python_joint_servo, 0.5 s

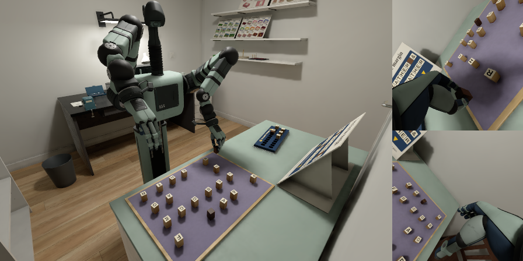R joints 165 -13 -38 115 -39 -18 -2, 482 -293 302, 0 0 -100, 100 0 0, 81, tips 13 -10 103, 18 89 104, 3 90 105, -11 90 102. L joints 127 10 47 136 54 31 22, 410 88 72, 1 1 -100, -100 8 0, 6, tips 13 -26 104, 13 -53 105, 5 -37 54, -8 -34 48. Torso joints 691. Base. Camera 924 -499 561, -67 59 -45, 66 75 -1
right.servo_j([2.875, -0.234, -0.659, 2.000, -0.681, -0.322, -0.038])
right.gripper.move(0.081)
right.move_thumb(0.013, -0.010, 0.103)
right.move_index(0.018, 0.089, 0.104)
right.move_middle(0.003, 0.090, 0.105)
right.move_ring(-0.011, 0.090, 0.102)
left.servo_j([2.213, 0.176, 0.814, 2.366, 0.949, 0.539, 0.376])
left.gripper.move(0.006)
left.move_thumb(0.013, -0.026, 0.104)
left.move_index(0.013, -0.053, 0.105)
left.move_middle(0.005, -0.037, 0.054)
left.move_ring(-0.008, -0.034, 0.048)
torso.move(0.691)
base.move(0.000, 0.000, 0.000)

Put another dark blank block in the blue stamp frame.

right.servo_j([2.874, -0.233, -0.660, 2.002, -0.681, -0.320, -0.040])
left.servo_j([2.351, 0.761, 0.600, 2.377, 0.819, 0.513, -0.217])
left.gripper.move(0.000)
left.move_thumb(0.015, -0.041, 0.099)
left.move_index(0.015, -0.038, 0.100)
left.move_ring(-0.008, -0.035, 0.047)
